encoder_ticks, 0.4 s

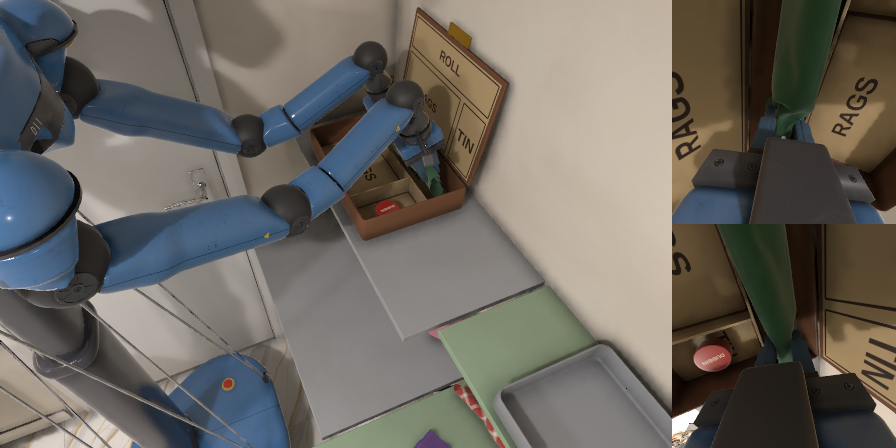R joints -21 59 53 -7 -94 -71, 750 8 460, 33 0 -94, 94 -1 33, 23. L joints -4 51 68 -1 -100 -87, 752 178 457, 32 0 -95, -95 0 -32, 25. Torso joints 841. Base. Camera 303 -669 1196, 20 63 -75, 93 -36 -5
1814,2715,2654,1971,980,1244,23,2007,2628,2825,2035,905,1059,25,841,0,0,2048

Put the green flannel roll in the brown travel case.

1815,2729,2607,1977,1009,1254,17,2011,2636,2795,2037,920,1054,19,841,0,0,2048
